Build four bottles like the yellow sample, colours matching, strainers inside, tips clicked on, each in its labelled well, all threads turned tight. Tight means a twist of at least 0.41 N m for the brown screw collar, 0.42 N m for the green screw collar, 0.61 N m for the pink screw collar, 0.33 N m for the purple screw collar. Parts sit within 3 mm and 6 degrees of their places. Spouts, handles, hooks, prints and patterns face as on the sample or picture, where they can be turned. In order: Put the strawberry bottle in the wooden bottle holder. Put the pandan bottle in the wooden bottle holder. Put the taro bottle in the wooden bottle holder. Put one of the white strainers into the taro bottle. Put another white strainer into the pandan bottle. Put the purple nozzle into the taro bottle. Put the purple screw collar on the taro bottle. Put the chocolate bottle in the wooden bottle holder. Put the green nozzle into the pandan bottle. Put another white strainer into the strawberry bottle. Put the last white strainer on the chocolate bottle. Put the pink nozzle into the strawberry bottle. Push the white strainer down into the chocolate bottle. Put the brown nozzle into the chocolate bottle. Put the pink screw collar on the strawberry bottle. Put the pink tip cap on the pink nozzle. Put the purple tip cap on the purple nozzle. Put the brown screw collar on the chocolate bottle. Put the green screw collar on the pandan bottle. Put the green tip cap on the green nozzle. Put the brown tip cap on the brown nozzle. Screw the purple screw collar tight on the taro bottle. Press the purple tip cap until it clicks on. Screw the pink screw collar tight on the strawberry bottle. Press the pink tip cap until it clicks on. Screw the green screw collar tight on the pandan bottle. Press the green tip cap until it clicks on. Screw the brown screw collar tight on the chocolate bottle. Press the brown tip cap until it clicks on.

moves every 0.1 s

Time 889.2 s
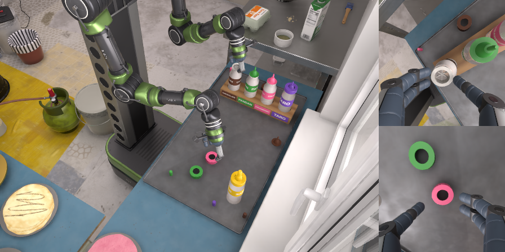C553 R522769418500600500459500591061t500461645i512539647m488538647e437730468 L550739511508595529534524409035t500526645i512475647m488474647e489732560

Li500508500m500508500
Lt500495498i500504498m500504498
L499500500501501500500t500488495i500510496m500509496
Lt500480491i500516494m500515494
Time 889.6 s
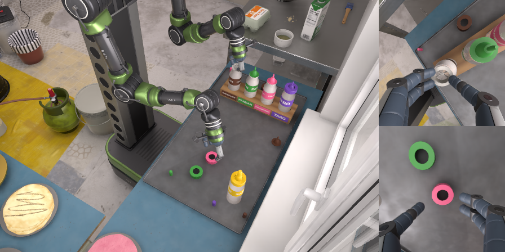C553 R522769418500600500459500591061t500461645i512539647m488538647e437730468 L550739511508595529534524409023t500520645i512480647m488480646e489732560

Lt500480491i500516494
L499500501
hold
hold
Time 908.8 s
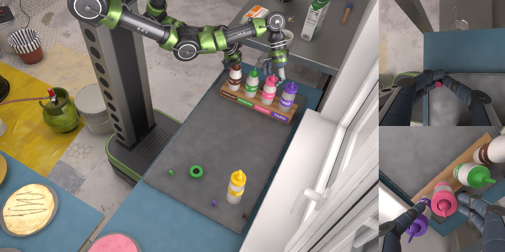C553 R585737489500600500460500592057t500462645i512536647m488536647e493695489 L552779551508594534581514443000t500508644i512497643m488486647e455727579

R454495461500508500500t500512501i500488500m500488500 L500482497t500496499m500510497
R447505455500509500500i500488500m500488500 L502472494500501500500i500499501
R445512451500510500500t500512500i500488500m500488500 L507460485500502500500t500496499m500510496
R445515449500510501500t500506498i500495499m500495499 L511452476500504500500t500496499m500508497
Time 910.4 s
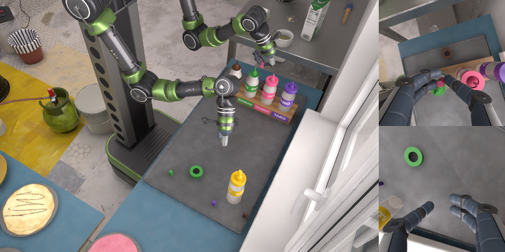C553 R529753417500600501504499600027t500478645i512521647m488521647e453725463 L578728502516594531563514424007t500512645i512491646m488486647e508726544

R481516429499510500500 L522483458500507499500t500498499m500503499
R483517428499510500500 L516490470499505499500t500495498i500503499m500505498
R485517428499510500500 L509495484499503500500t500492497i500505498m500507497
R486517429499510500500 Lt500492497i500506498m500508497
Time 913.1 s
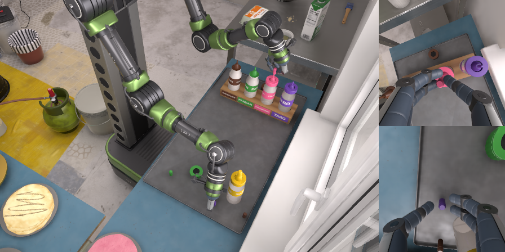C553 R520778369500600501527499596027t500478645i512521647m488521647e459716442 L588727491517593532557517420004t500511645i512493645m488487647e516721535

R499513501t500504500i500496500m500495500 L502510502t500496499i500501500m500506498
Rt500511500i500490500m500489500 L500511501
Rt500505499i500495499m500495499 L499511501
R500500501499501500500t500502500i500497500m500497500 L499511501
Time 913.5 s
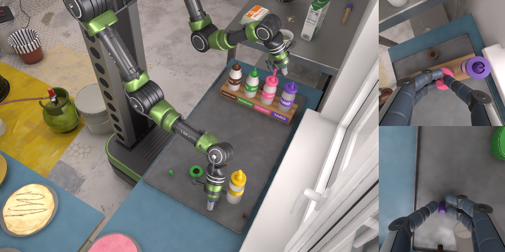C553 R520780369500600501527499596013t500485645i512515646m488514646e459716442 L588730491517593533557518420003t500510645i512494645m488487646e515721536

R500500501t500501500i500498500m500498500 L499510501t500498499m500504499
Rt500510497i500492498m500492498 Lt500499500m500501500
Rt500502500i500497500m500497500 Lt500501500i500499500m500499500
Rt500503499i500497499m500496499 Lt500502500i500497500m500498500
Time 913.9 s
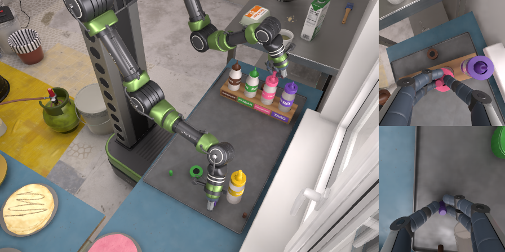C553 R520780369500600500528500596008t500487645i512511646m488513647e459716442 L588732491517593533557518420005t500511645i512494645m488486647e514722537

Rt500509496i500493497m500490496 Lt500503499i500496500m500497499
Rt500517491i500488494m500484492 Lt500504499i500495500m500496499
Rt500516492i500489495m500485493 Lt500508500i500490501m500493500
Rt500513494m500484493 Li500490501m500496500
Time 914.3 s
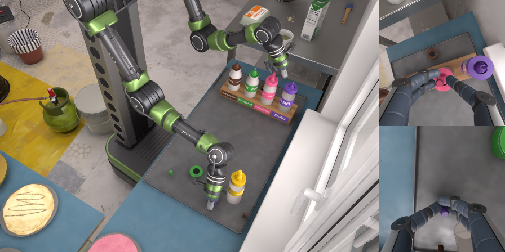C553 R520780369500600500528500596000t500492642i512502641m488513647e459716442 L588732491517593533557518420016t500517645i512487645m488481646e514722537

Rt500504499i500501501m500486494 Lt500506501i500492501
Rt500499502i500505503m500489496 Li500495501
R499498501 L499498501
R499496501500501500500t500501500i500504502m500490497 L500496501500501500500
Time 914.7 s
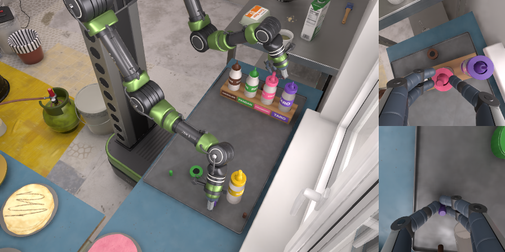C553 R520780369500600500528500596003t500489644i512505644m488512646e459716442 L588732491517593533557518420024t500521645i512481646m488480646e514722537

R499490501t500504499m500492498 L500491502
R499481500m500494498 L500486504499500501500
R500468501t500504499i500501501 L501486511496498502500t500509500i500491500m500491500
R501456503500499500500t500503499i500502501m500494498 L502493521493496503500t500517500i500483500m500483500
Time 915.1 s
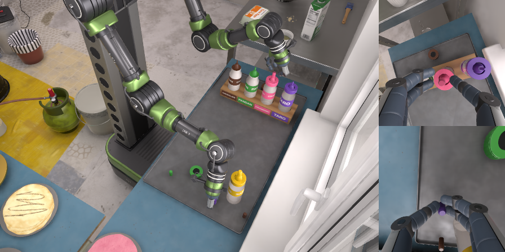C553 R520774369500600500528500596004t500488645i512507645m488512647e459716442 L589728493516594531557517420031t500525645i512477647m488477646e516721537

R504444506500498500500t500502499m500495498 L504507534489494505500t500517500i500482500m500482500
R507435510500496500500t500501499 L506523545485492506500t500512500m500488500
R511432515501494500500 L507537550483491507500
R516433522501491500500t500503499 L506549549483491507500
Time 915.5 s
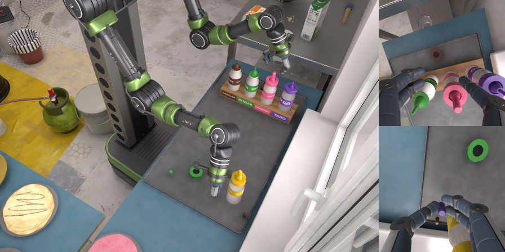C553 R522757371500600500525500597006t500487645i512508645m488511647e460716443 L590734504509598519562509422060t500539645i512462647m488462646e514725546

R521440530501488500500t500505499i500499500m500494498 L505558541486492506500
R527449537500485501500t500507498i500497499m500492497 L504564533489494504500
R533459545500482501500t500508497 L503565525492495503500
R538469551500479500500t500505498i500499499 L502562519493496502500
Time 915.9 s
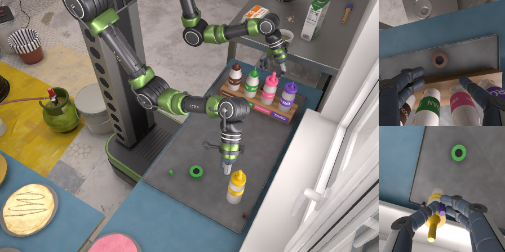C553 R532738384500600500507500600003t500489645i512506645m488512647e465714445 L592756516501600504568503427061t500540645i512461647m488462646e505729556

R542478556500477500500t500501500i500503501m500495498 L501551514495497501500
R544485559501476500500t500499500m500496498 L500537510496498500500
R545489560501476500500m500495498 L499522506
R545491560501475500500t500501499m500496498 L499511504
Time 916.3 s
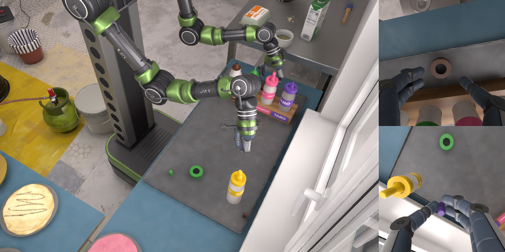C553 R546733403499600500481500598006t500486645i512508645m488511646e470713452 L592768519500600500570500428061t500540645i512461647m488462646e500730560

R545492560500475499500t500503499
R544493560500475499500t500504499m500496499
R544493561500475499500t500505499i500499500
R544492561501475499500m500495499
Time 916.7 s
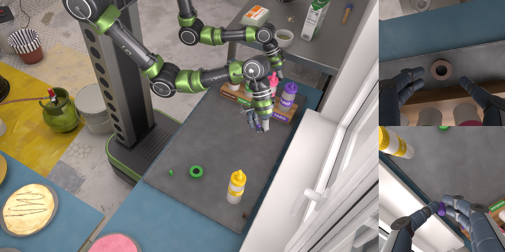C553 R561731422499600500454500589005t500488645i512508646m488512647e476711459 L592769519500600500570500428061t500540645i512461647m488462646e500730560

R545492560501475499500t500503499m500494498
R545492560501475500500
R545492560500475500500t500501499m500495498
R545492560500475499500i500501500
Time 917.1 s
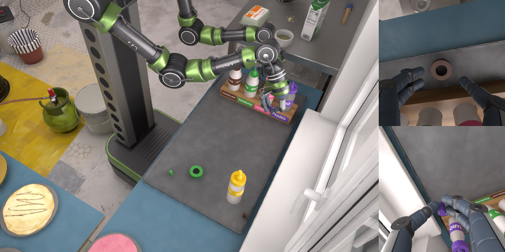C553 R574729439499600500434499575005t500488645i512508645m488512647e484705465 L592769519500600500570500428061t500540645i512461647m488462646e500730560

R544492560500476499500
R544492560501476499500t500503499m500495498
R544493560501475499500t500505499i500498500m500494498
R544494559501475499500t500507498i500496499m500492497
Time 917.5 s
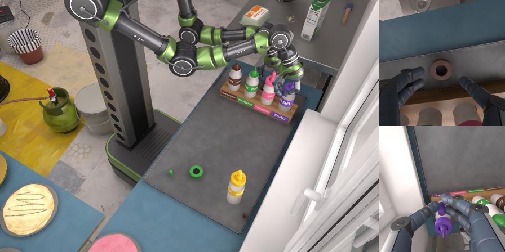C553 R591726461499600500414499551005t500488645i512508646m488511647e492697472 L592769519501600500570500428061t500540645i512461647m488462646e500730560

R541496556501477499500t500508497m500491496
R536497549500480499500t500506498m500491497
R528499539500484499500t500504499i500500499m500492498
R519500527500488499500t500502500i500501501m500493498
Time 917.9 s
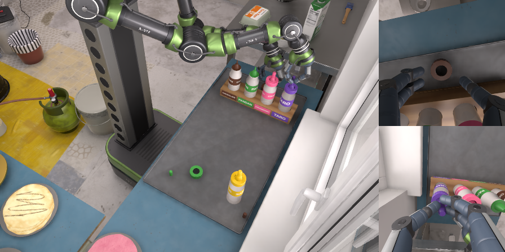C553 R603726476499600500405499531002t500489645i512505644m488512647e500685479 L593769519500600500570500428061t500540645i512461647m488462646e500730560

R511501517t500501500i500503501m500494498
Rt500501500m500495498
R500500502501499499500m500496498
R499499500t500501500i500502501
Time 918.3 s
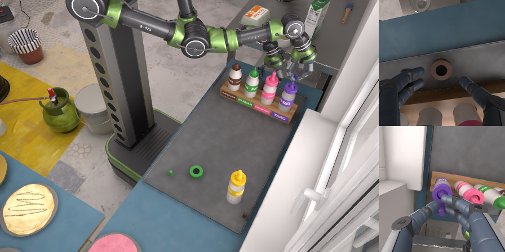C553 R605726479500600500404500527005t500487646i512508646m488511647e502682480 L592769519500600500570500428061t500540645i512461647m488462646e500730560

Rm500497499
Rt500501499i500502501
R498499500500500500500m500498499
Rt500501499
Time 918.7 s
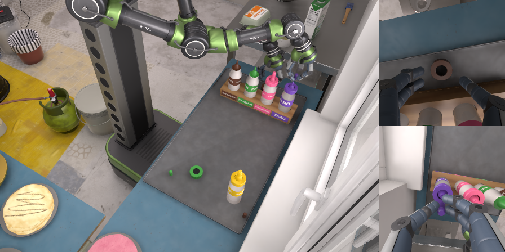C553 R605726479500600500404500527006t500487646i512509646m488511647e502682480 L592769519500600500570500428061t500540645i512461647m488462646e500730560

R497499499
hold
Rt500503499i500499499m500496499
hold
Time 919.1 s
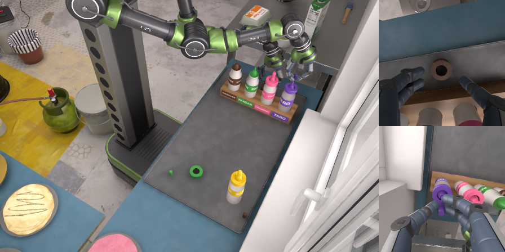C553 R605726479500600500404500527007t500487645i512509646m488511647e502682480 L592769519500600500570500428061t500540645i512461647m488462646e500730560

hold
R497500499t500503499 L499503499
R496502498 L498508499
R495506497 L498516499
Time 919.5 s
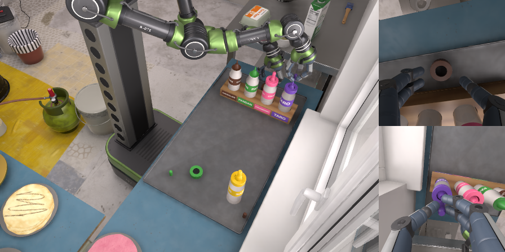C553 R604727479500600500404500527005t500488645i512508646m488511647e502683480 L592770519500600500570500428061t500540645i512461647m488462646e500730560

R495509497 L497522499
R496512498 L497526499
R497513499 L497525499500500501500
R498512500 L498520499
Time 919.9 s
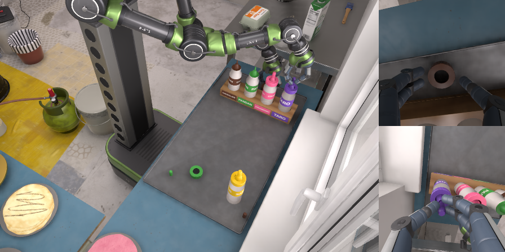C553 R604731478500600500404499527005t500488645i512508646m488511647e501685479 L592778519500600500570500428061t500540645i512461647m488462646e498731560

R498509500t500502499m500497499 L499514499t500496500i500504500m500504500
Rt500501500m500499500 L499507500t500495500i500505500m500505500
R498502500t500499500i500501500m500501500 Lt500495500
Rt500497500i500503500m500502500 Lt500495500i500505500m500505500
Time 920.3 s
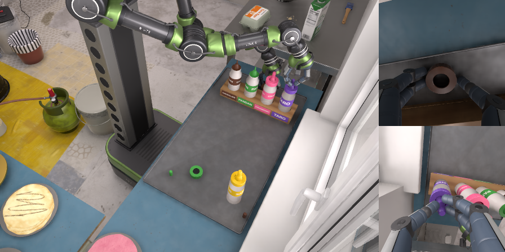C553 R604733478500600500404500527007t500487645i512509646m488513648e500685479 L592781519499600500570501428053t500535645i512465647m488466646e498731560

Rt500496500i500504500m500503500 L498499500500501499500t500495500i500505500m500505500
R498497500t500495500i500505500m500504500 Lt500495500i500505500m500505500
R498493500t500494500i500509500m500508499 Lt500495499
R496486498500501500500t500495500i500508501m500506499 Lt500487497i500509498m500510498
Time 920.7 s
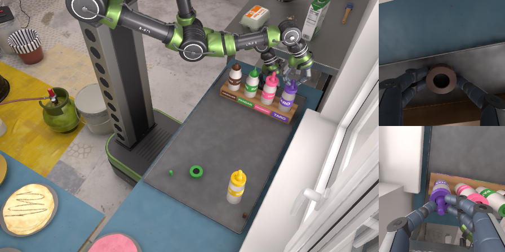C553 R604732478500600500404500527018t500481645i512515645m488518647e500685479 L592781519500600500569500428047t500532645i512469647m488469647e498731560

R492481496500502500500 Lt500479493i500515496m500516496
R483477489500504500500 L499499500500501500500t500480494
R472478482500506500500 Li500516496m500516496
R459482473500509500500i500501500 L499496500t500484496i500515497
